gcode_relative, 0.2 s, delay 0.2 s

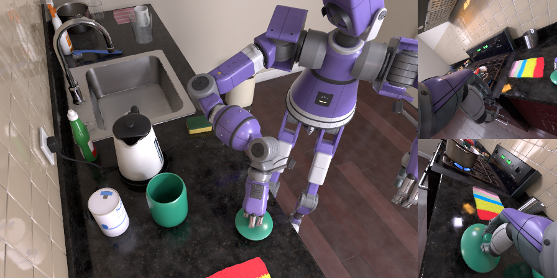R 535 -99 56, 0 0 -100, 99 13 0, 11, tips 15 35 124, 23 60 125, 6 61 125, -10 41 57. L 458 204 273, 14 -1 -99, -99 0 -14, 42, tips 15 -19 124, 23 -76 125, 7 -75 126, -10 -40 66. Camera 986 -66 888, -62 -25 -74, -38 92 0

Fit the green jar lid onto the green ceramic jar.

T1 G91 G1 X3.6 Y-15.7 Z36.8 A0.0 B-0.1 C-1.1 S0.0
T1 M100 (thumb) 0.0 1.0 -0.8
T1 M100 (middle) -0.4 -1.0 -0.8
T1 M100 (ring) 0.0 1.6 -0.9
T2 G91 G1 X0.0 Y0.0 Z0.0 A0.0 B0.0 C0.0 S41.6
